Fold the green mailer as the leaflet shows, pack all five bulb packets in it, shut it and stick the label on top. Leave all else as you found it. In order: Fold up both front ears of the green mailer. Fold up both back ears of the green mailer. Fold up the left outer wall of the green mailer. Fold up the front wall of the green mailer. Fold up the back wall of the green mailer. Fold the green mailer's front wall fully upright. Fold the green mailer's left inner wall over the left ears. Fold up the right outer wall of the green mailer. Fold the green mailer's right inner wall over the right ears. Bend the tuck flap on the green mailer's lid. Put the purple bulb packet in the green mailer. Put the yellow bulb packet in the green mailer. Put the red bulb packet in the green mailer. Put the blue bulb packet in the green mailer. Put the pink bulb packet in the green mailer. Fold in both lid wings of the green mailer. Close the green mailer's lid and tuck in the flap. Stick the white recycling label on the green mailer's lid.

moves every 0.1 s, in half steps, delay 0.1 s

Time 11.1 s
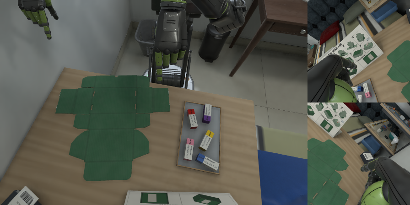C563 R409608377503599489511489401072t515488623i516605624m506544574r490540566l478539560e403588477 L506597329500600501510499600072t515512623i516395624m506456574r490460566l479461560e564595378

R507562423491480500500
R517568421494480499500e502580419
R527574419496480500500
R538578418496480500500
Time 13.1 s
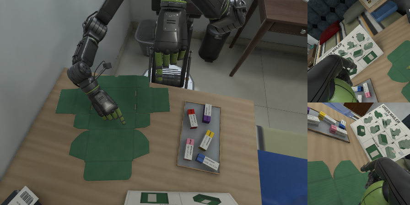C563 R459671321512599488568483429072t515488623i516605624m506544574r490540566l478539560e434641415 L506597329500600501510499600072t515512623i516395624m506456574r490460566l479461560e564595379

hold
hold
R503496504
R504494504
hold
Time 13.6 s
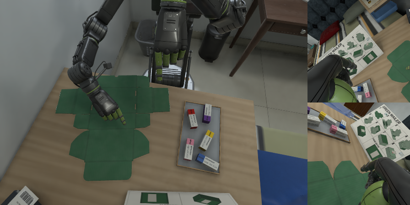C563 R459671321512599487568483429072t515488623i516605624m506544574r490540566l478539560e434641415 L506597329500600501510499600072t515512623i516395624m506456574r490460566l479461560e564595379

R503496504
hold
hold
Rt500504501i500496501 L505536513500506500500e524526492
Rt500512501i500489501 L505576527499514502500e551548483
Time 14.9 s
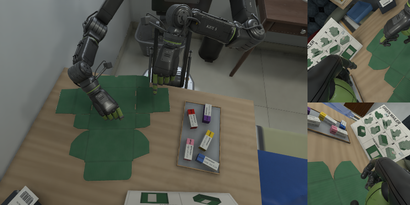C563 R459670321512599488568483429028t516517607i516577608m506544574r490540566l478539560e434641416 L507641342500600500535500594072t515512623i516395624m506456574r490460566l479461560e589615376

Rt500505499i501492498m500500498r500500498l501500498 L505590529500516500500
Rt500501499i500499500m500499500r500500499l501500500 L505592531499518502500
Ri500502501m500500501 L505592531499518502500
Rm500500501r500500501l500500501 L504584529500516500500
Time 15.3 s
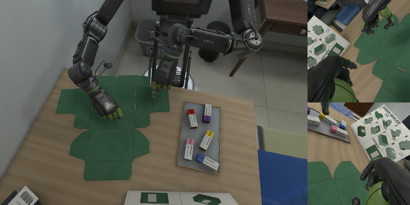C563 R460671321512599488568483429024t516519607i517572607m506543574r490540565l479539559e434641416 L508659348500600500545500589072t515512623i516395624m506456574r490460566l479461560e593624378

Ri500502500 L505552518
hold
hold
hold
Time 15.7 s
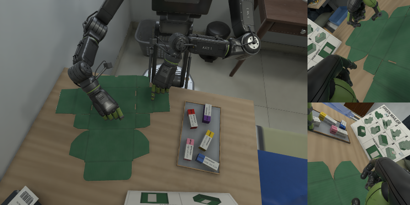C563 R459671321512599488568483429026t516518606i517575607m506544574r490540566l479539560e434641416 L508668351500600500550500587072t515512623i516395624m506456574r490460566l479461560e596631381

hold
hold
L504496502
hold
L504496502
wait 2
B500500499
B503500491
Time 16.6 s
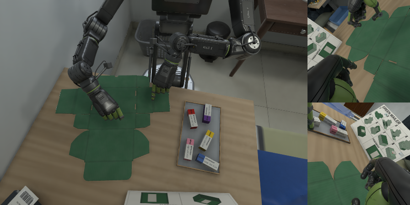C563 R460670321512599488568483429026t516518606i517575607m506544574r490540566l479539560e434641416 L508668351500600500550500587072t515512623i516395624m506456574r490460566l479461560e596631381

B508500477
B513500460
B517500446
B520500436
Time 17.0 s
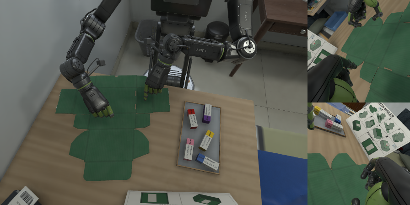C563 R447670324510599487562483423026t516518606i517575607m506544574r490540566l479539560e430641419 L498668350500600500557500582072t515512623i516395624m506456574r490460566l479461560e590631375

B522500432
B522500431
B520500435
B518500443
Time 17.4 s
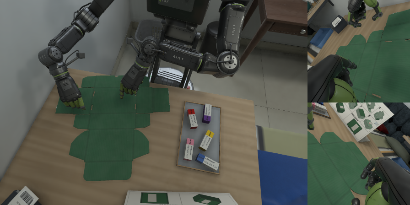C563 R415671337507599485543483411026t516518606i517575607m506544574r490540566l479539560e419641436 L471668351500600500574500567072t515512623i516395624m506456574r490460566l479461560e564631353

B514501456
B509501471
R506496501500500500500
L505496503
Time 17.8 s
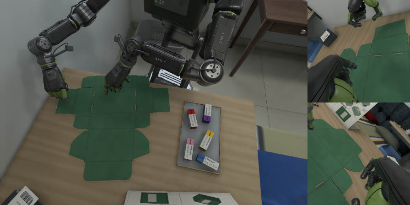C563 R403671345506599484534483408026t516518606i517575607m506544574r490540566l479539560e417641442 L460668353500600500580500560072t515512623i516395624m506456574r490460566l479461560e553631347

hold
hold
hold
hold
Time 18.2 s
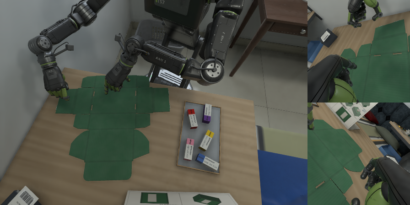C563 R404670345506598484535483408026t516518606i517575607m506544574r490540566l479539560e417641442 L460667353500600500580500560072t515512623i516395624m506456574r490460566l479461560e553631347

hold
hold
hold
hold
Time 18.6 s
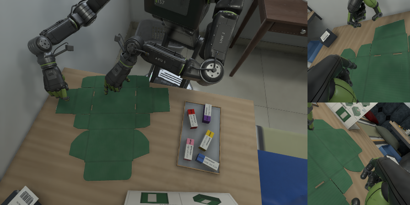C563 R404670345506599484535483408026t516518606i517575607m506544574r490540566l479539560e417641442 L460668353500600500580500560072t515512623i516395624m506456574r490460566l479461560e553631347

L499532502
L496568503
L496584504500502500500
L495580502
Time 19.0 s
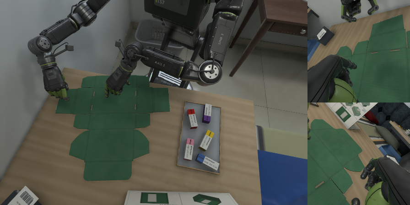C563 R404671345506599484535483408026t516518606i517575607m506544574r490540566l479539560e417641442 L459679354501600500580499560072t515512623i516394624m506456574r490460566l479461560e553637350

L496576503
L498568504e501524516
L501554503
L502538501
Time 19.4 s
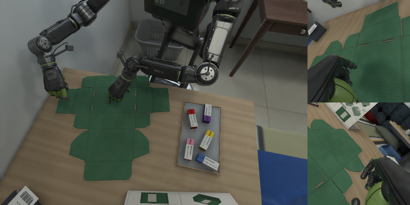C563 R404670345506599484535483408026t516518606i517575607m506544574r490540566l479539560e417641442 L458693354501600500580500560072t515512623i516394624m506456574r490460566l479461560e553642353

L502520501
hold
hold
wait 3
L502502501
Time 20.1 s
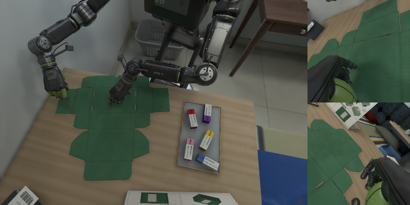C563 R404671345506599484535483408026t516518606i517575607m506544574r490540566l479539560e417641442 L458697354500600500580500560072t515512623i516394624m506456574r490460566l479461560e554644354

L502504501
L504506502
L504506502
L503506499
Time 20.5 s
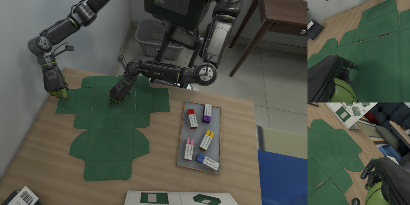C563 R404671345506599484535483408026t516518606i517575607m506544574r490540566l479539560e417641442 L458699354500600500580500559072t515512623i516394624m506456574r490460566l479461560e554644355

L502506501
L502506501
L504508500500502500500
L507506495500508500500
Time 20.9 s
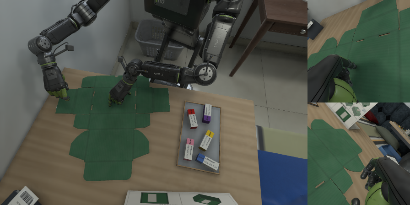C563 R404670345506599484535483408026t516518606i517575607m506544574r490540566l479539560e417641442 L458699354500600500580500559073t515513623i515394624m506456574r490460566l479461560e553645355

L510506489500516500500
L514506485500520500500t499498501
L516506481500522500500t497497501
L516506481500522500500t496497501
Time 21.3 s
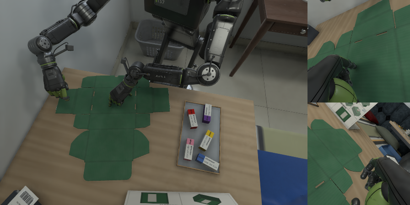C563 R404670345506599484535483408026t516518606i517575607m506544574r490540566l479539560e417641442 L459699352500600500587500550074t518514623i516394624m506456574r490460566l479461560e556643353

L515508478500522500500i499500500
L514508480498522499500t495497501
L516506481498522499500t495496501
L516506481500522500500t494496501
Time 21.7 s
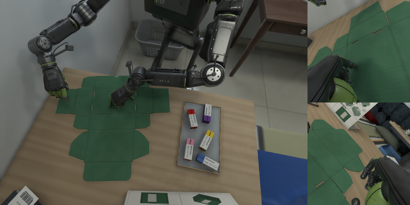C563 R404670345506598484535483408026t516518606i517575607m506544574r490540566l479539560e417641442 L461699349500600500594500533074t517513623i516393623m506456574r490460566l479461560e560639350

L514508480500522500500t495496501
L514508480498522499500t495496501i499502501
L515506483498520499500
L512506488499514502500
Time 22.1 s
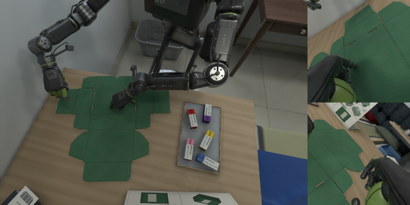C563 R404670345506598484535483408026t516518606i517575607m506544574r490540566l479539560e417641442 L463699345501600500598499518073t515512623i515393623m506456574r490460566l479461560e561636347

Li500503501
Li500503501
L506508496
hold
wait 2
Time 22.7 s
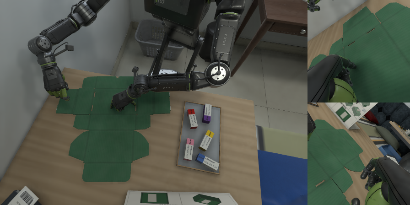C563 R404670345506599484535483408026t516518606i517575607m506544574r490540566l479539560e417641442 L463699345500600500599500516072t515512623i515394623m506456574r490460566l479461560e561636347

L508502497
L515480505
L522458513t496493501i501506502
L532452525498492504500t500497501i500504501
R505496503 L544466533498482504500t503494500i500507501
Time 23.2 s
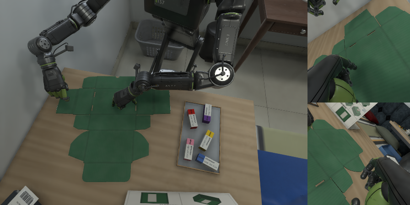C563 R404671345506599484535483408026t516518606i517575607m506544574r490540566l479539560e417641442 L466694346500600500599500517065t511507624i515398625m506456574r490460566l479461560e564634346

R517504497500498500500 L554484540497472505500t504495502i500507502
R532512489500496500500 L558496540496468507500t503484502i501517502m500500497r500500498l500500498
R554526480500492500500 L562502542496466509500t501497500i500504500m501500500r499500500l500501500
R574536472500490500500 L562502542496464509500t501496498i500504497m500500501r500500501
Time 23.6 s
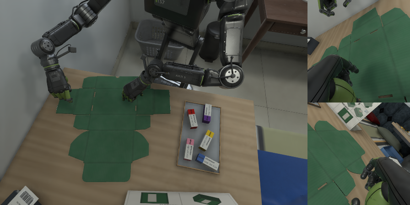C563 R408673343507599484537483409026t516518606i517575607m506544574r490540566l479539560e418642441 L477691354495600497593505537048t515497626i515411627m506456573r490460565l479461559e575639347

R585542468499488502500 L561502544496464507500t500499494i500502490r500500501l500500501e539538529
R585540468499488502500 L561504544496464507500t500493490i500509485e534536530
R584540470500488500500 L561506544495464506500t500489483i500509484e531538533
R579542472500488500500 L557506542495466506500t501486494i500507500m500500498r500500499l501500499
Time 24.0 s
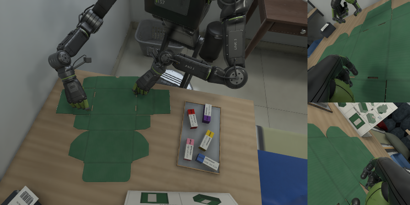C563 R425682336508599485545483412026t516518606i517575607m506544574r490540566l479539560e424647437 L490692363491599492579513560039t515491619i515419615m506456575r490460566l478461560e585647354

R566542479498490499500 L549512536497472505500t499499497i500501497m500500499r500499500l501500500
R549540486 L540522527498480504500t500498495i501503497m500501500r500500501
R534538495 L528532516497490501500t500503494i501500493m500500501r500500501
R523536498 L516536508t500499495i500502497
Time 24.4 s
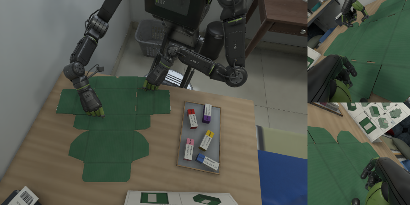C563 R438691332509599485549483415026t516518606i517575607m506544574r490540566l479539560e431651432 L499695370488599487566517573029t516484610i516423609m506457574r490460566l479461560e591654362

R520538501500498500500 L512534504t500498498i500501499
R517536502 L508526502500500500500t500493499i501508498m500500499r500500498l500500499
R513522502 L506514501t500498499i500501500m501500500r500500499l499500500
Lt501500500m500500501l500500501
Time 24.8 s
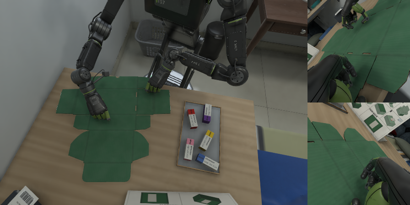C563 R442699332509599485550483415026t516518606i517575607m506544574r490540566l479539560e434653432 L501702370489599487566517573023t516481607i517428607m506456574r490460566l479461559e594656364

Lm500500501r500500501l500500501
L499498502
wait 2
R499498502 L499500502
L496500503
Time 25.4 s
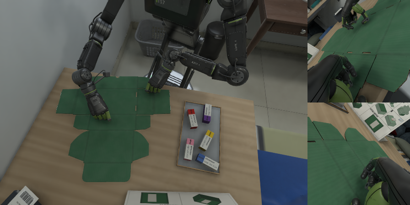C563 R442700332509599485550483415026t516518606i517575607m506544574r490540566l479539560e435654432 L502702370489599487566517573026t516482607i516425607m506456575r490460566l478461560e594656365

R499498502
hold
R499498502
hold
hold
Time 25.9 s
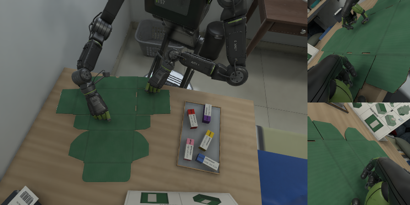C563 R442700332509599485550483415026t516518606i517575607m506544574r490540566l479539560e435654432 L501702370489599487566517573026t516482607i516425607m506456575r490460566l478461560e594656365

R502500501
R502502501 Lt500500499
R502502501
R502502501
R502502501 L501500503t501500500
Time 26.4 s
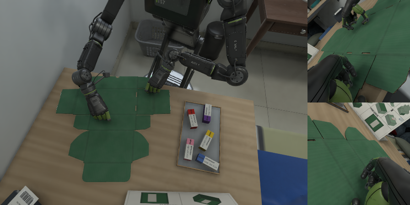C563 R442701332509599485550483415026t516518606i517575607m506544574r490540566l479539560e435654432 L501702370489599487566517573026t516481606i516425607m506456575r490460566l478461560e594656365

R502504501 L500502496
L501504485t502500500
L504504473
L508504466498504499500t500500501
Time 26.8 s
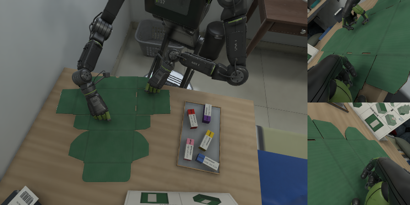C563 R442701332509599485550483415026t516519606i517575607m506544574r490540566l479539560e435654431 L501702369488598487566517573025t517481606i516425607m506456575r490460566l478461560e594656364

L512502462498508499500
L517500457500510500500t498501501
L518500455500510500500t497501501
L518500455499512502500
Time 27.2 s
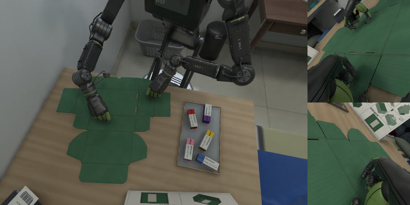C563 R442701331509599485550483415025t516520606i517575607m506544574r490540566l479539560e435654431 L503702361488599488570517569026t518481606i516425607m506456575r490460566l478461560e600649360

L515498456497512501500t497500500
R500504504t501498501 L513498455498512499500
L511498456500512500500t498500500
Rt501497501 L509498455500514500500
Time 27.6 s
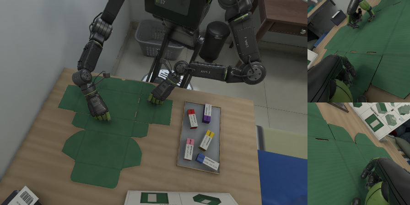C563 R442701331509599485550483415025t516520606i517575607m506544574r490540566l479539560e435654431 L506702351487599489576517563026t516482606i516425607m506456575r490460566l478461560e606643357

L506498456499514502500
Rt501497501 L505498458499512502500
L503498457500512500500t499499500
L502498456500512500500
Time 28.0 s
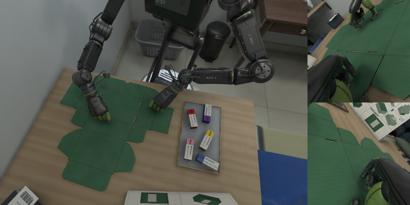C563 R442701331509599485550483415025t516519606i517575607m506544574r490540566l479539560e435654431 L507702343486598490581517556026t516482607i516425607m506456575r490460566l478461560e608638355

Rt502497501 L499498466500508500500
L499498484500504500500
hold
hold
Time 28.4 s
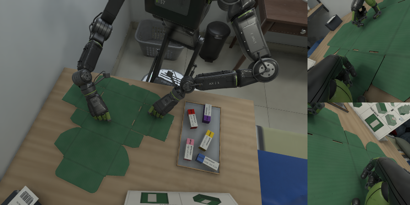C563 R442701331508599485550483415026t516519607i517575607m506544574r490540566l479539560e435654431 L507702336485599491584517551026t515482607i516425607m506456575r490460566l478461560e608634353

hold
Le504514511
Lt500499500e508532524
Rt501497500 Lt501500500e509540531
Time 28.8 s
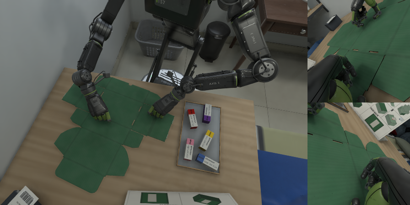C563 R442701331508599485550483415026t516519607i517575607m506544574r490540566l479539560e435653431 L507702336485599491584517551026t515481607i516425607m506456575r490460566l478461560e608636354

L499498502e506542532
Le504542533
Le502542537
Rt503497500 L499496502e500542540
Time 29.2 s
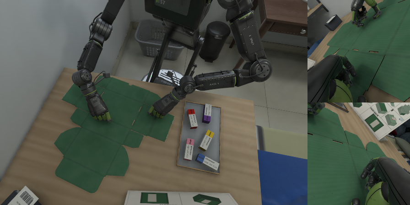C563 R442701331508599485550483415026t516519606i517575607m506544574r490540566l479539560e435654431 L507702336485599491584517551025t516481607i516425607m506456575r490460566l478461560e610646363

Le497544541
L499498502497500501500e494546544
Le490546547
Rt502497500 Le486544547
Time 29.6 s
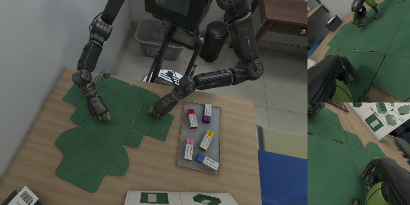C563 R442701331508599485550483415027t517518606i517575607m506544574r490540566l479539560e435653431 L507702336485598491584518551026t516481607i516425607m506456575r490460566l478461560e609656372

Le488530532
hold
hold
R496478516 L507494513500502500500
